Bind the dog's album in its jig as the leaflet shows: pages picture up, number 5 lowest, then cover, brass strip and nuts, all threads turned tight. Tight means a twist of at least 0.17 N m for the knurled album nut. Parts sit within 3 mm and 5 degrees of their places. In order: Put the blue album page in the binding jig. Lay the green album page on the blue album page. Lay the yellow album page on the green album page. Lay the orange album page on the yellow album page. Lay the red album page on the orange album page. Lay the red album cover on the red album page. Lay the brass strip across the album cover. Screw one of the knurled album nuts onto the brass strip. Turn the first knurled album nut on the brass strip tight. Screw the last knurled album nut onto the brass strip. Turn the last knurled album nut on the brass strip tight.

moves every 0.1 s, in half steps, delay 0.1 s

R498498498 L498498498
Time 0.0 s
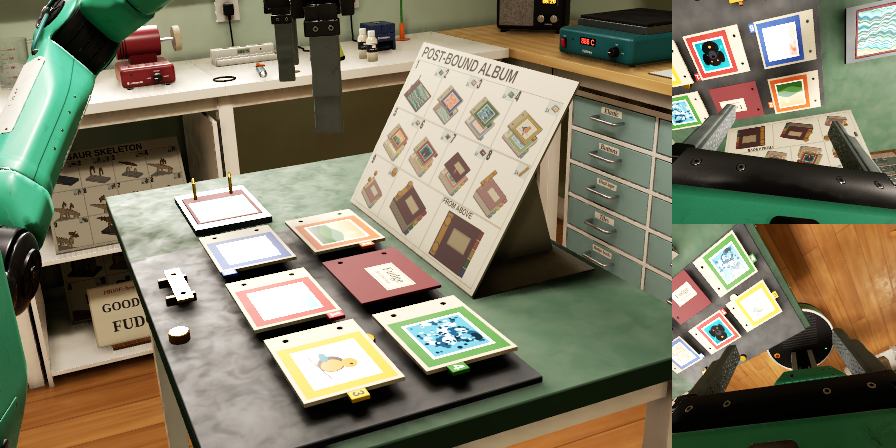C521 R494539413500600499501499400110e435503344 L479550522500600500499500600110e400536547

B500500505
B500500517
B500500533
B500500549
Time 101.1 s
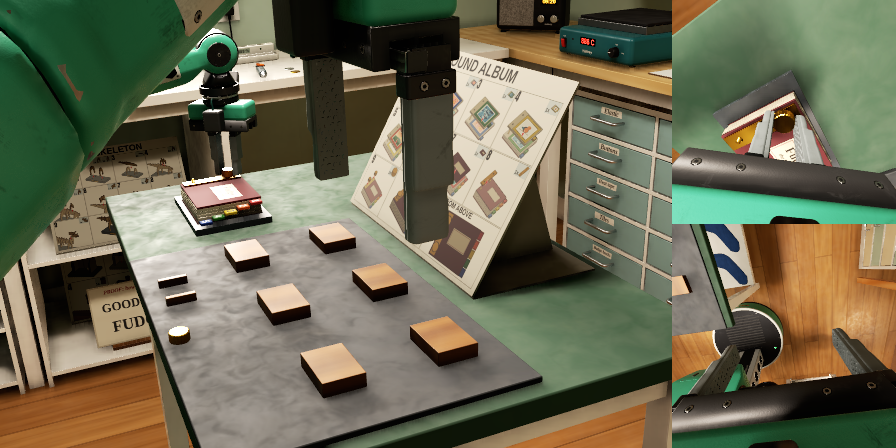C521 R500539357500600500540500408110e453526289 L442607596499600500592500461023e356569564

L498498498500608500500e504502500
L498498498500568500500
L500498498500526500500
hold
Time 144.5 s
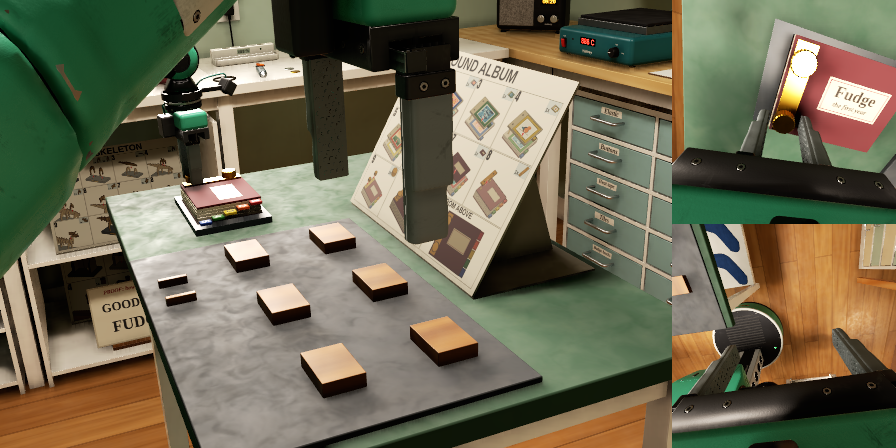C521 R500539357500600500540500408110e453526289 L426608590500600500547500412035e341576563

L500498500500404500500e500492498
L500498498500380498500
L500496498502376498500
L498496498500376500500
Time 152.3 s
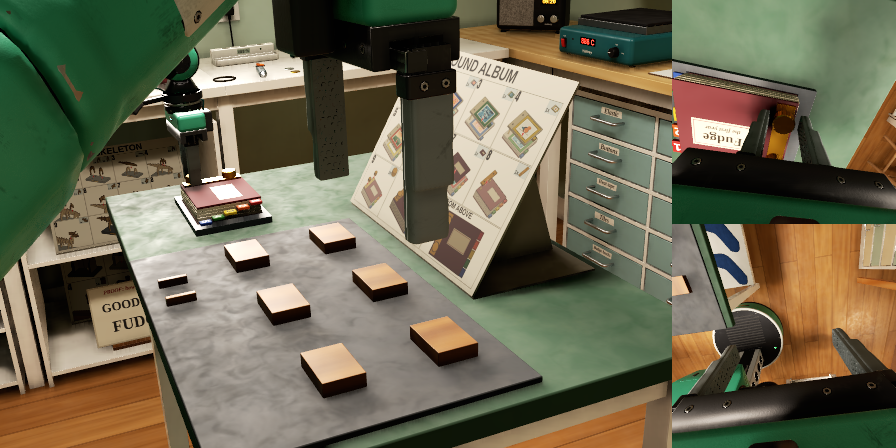C521 R500539357500600500540499408110e453526289 L426608590499600501450499587034e340575563

L498498498498376498500
L498496500500376500500
L498498500500376500500e504498500
L500498498500376500500
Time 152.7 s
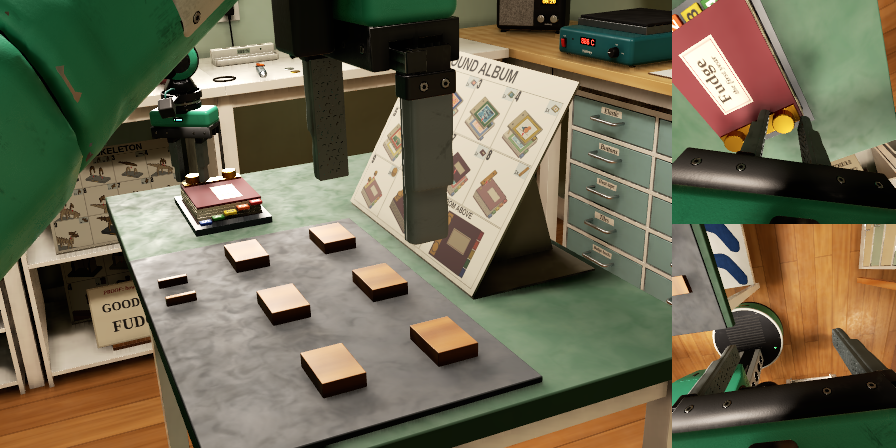C521 R500539357500600500539500408110e453526289 L426608590499600500401499515034e340574563

L500498498500378498500e498492498
L498498498500378498500
L498496498500378498500
L498498498500384500500
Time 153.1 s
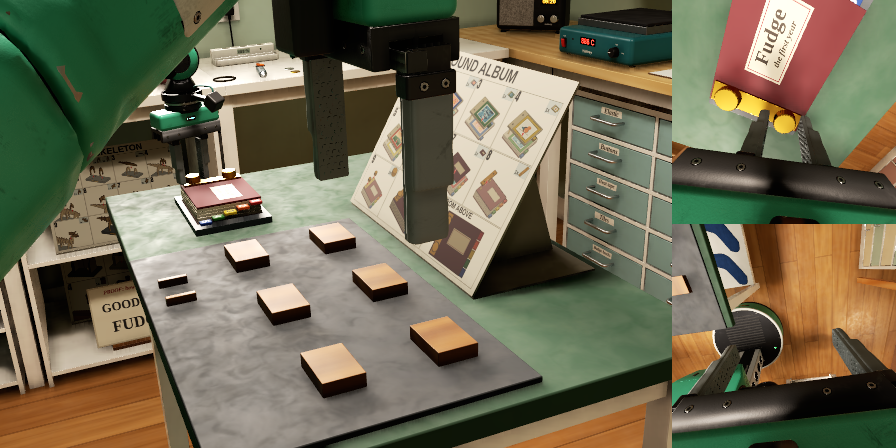C521 R500539357500600500540500408110e453526289 L426608590500600500426500432034e340573563

L500498498500426500500
L500498498500472500500
L498498498
hold
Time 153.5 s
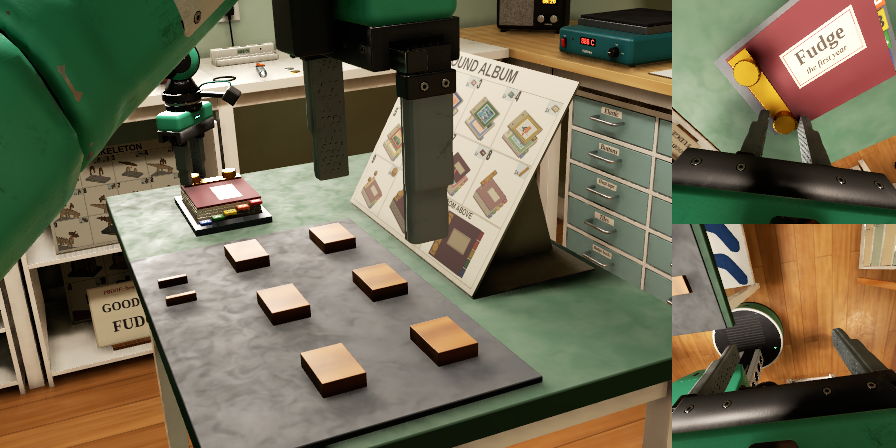C521 R500539357500600500540500408110e453526289 L427608590499600500463500407034e340574563

hold
hold
L498498498500502498465
L498498498500512500500
L498498498500552500500e500490498
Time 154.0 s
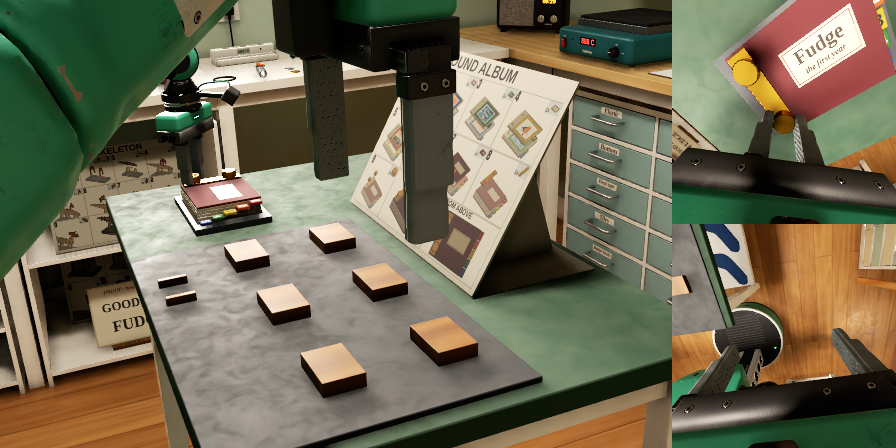C521 R500539357500600500540500408110e453526289 L426608590500600500461500408024e340574563

L500498498500596500500
L500498498500620500500
L498498498500622500500
L498498498502624500500e500500500
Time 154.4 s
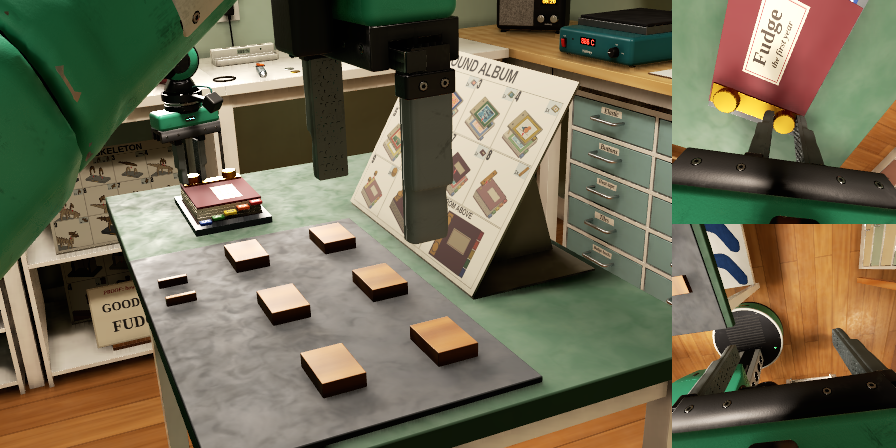C521 R500539357500600500540499408110e453526289 L426608590500600500411500453023e340573563

L498498498502624500500
L498498498500624500500
L498498498500624502500
L498498498500624502500e504496500
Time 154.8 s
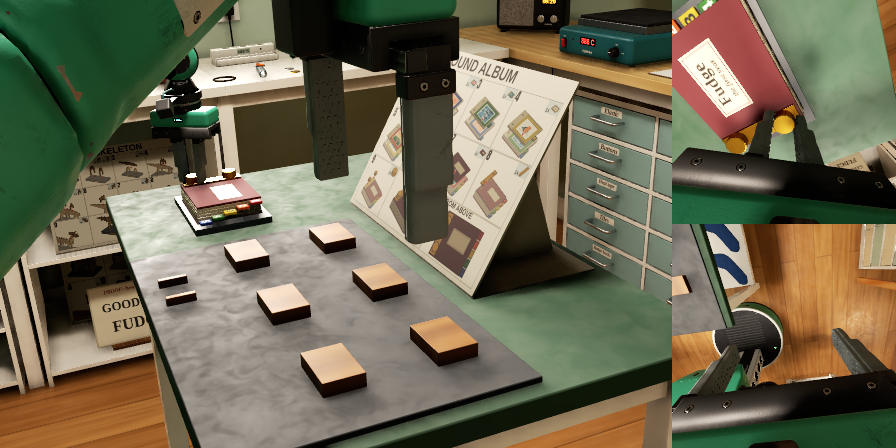C521 R500539357500600500539499408110e453526289 L426608590500600500408500540023e340574563

L498498498500624500500
L498498498500624500500
L498498498502624500500e504496500
L498498498502622500500
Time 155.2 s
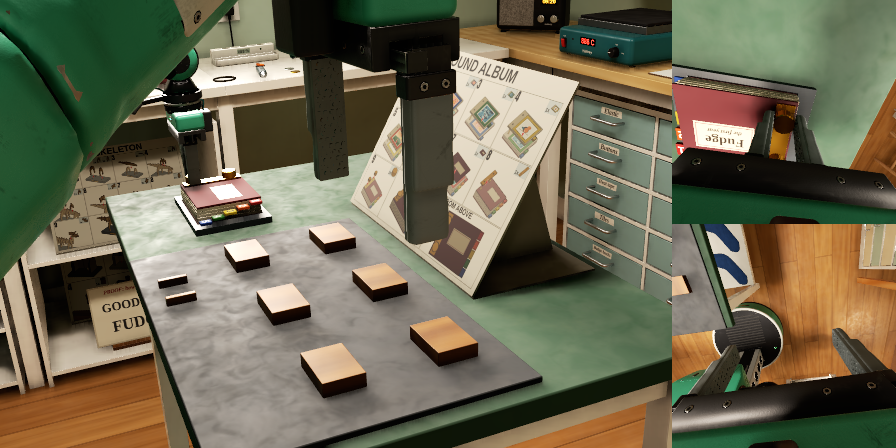C521 R500539357500600500540499408110e453526289 L426608590500600500475500597023e340575563

L498498498502622502500
L498498500502622502500
L498498500502624500500e504496500
L498498500500624500500
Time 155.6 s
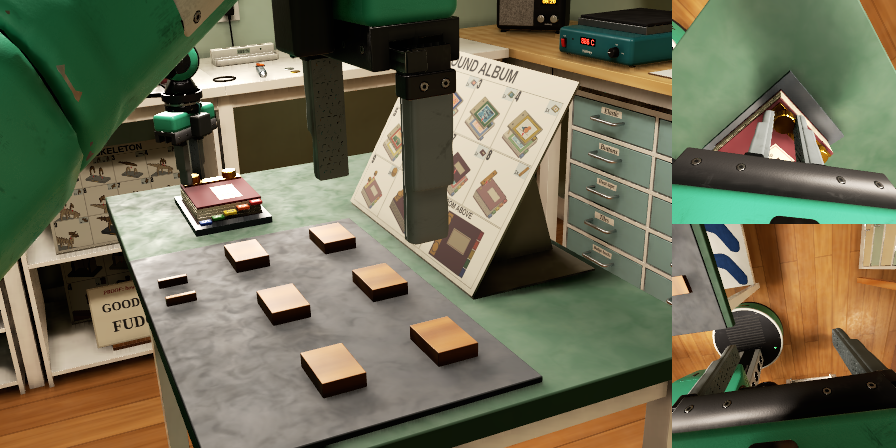C521 R500539357500600500540500408110e453526289 L426608590500600500559500581023e340575563

L498498498500624500500
L500498498500624500500
L500498498502626500500e504496500
L498498498502624500500
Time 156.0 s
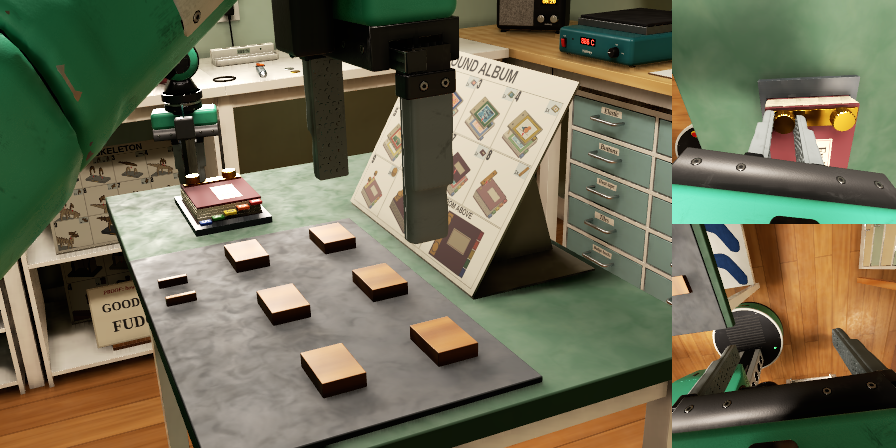C521 R500539357500600500540499408110e453526289 L426608590500600500600500503023e341575563

L498498500500622500500
L498498500500624500500e502498500
L500498498500614500500
L500498498502572500500
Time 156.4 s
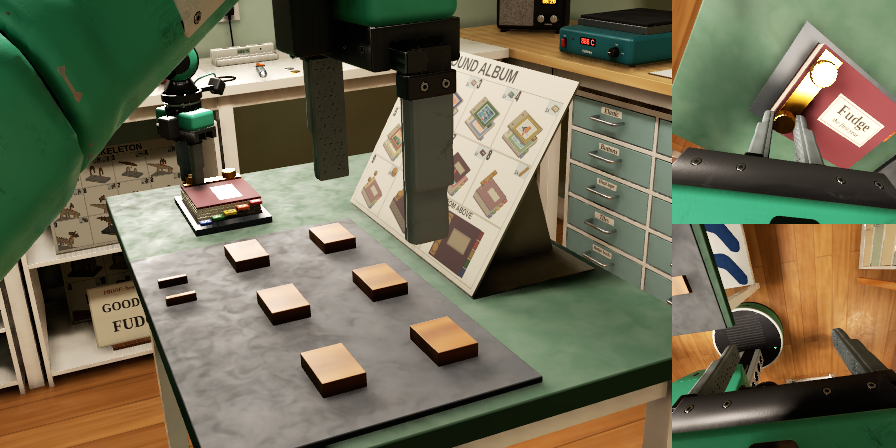C521 R500539357500600500540500408110e453526289 L426608590500600500565500424023e340575563

L500498498500528500500
hold
hold
L498498498500498500511
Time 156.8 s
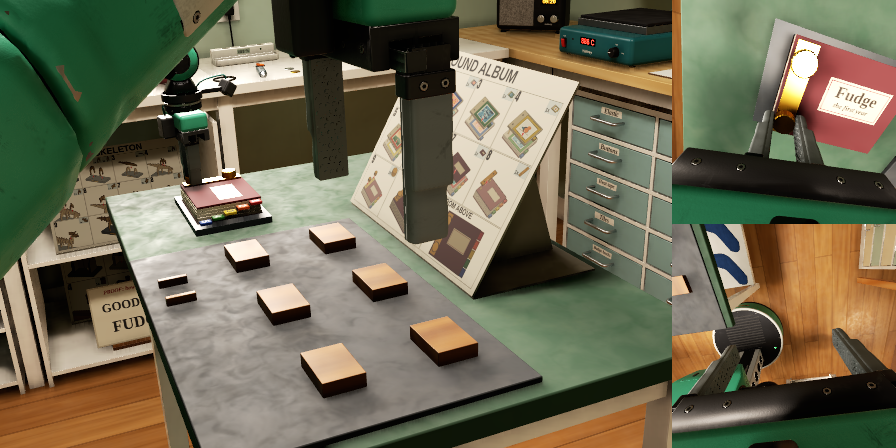C521 R500539357500600500540500408110e453526289 L426608590500600500547500412023e340575563

L498498498500488500500
L500498500500446500500
L500498500500402500500
L498498498500382500500e502496500
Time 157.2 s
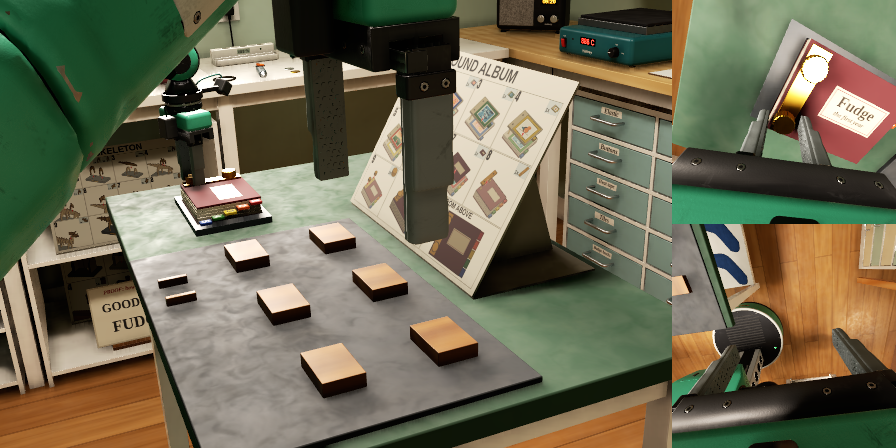C521 R500539357500600500539500408110e453526289 L427608590500600500568500426034e341575563

L498496498502376498500
L498496498502376498500
L498498498500378500500e500492498
L498498498498378500500
